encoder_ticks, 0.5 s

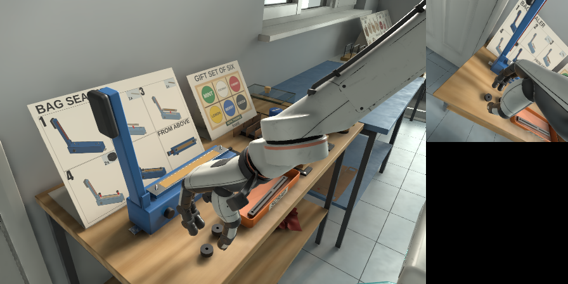R joints -47 15 116 -63 39 79, 512 365 766, 0 0 -100, 100 1 0, 46, tips 22 31 177, 34 97 178, 9 100 178, -14 57 94, -30 56 84. Torso joints 346. Camera 230 710 1222, 55 -68 -49, -77 -63 2
1513,2221,3366,1328,2487,2942,46,22,31,177,34,97,178,9,100,178,-14,57,94,-30,56,84,346

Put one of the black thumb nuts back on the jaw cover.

1513,2234,3372,1308,2472,2976,40,21,36,176,34,96,178,9,97,177,-14,57,93,-29,56,84,346
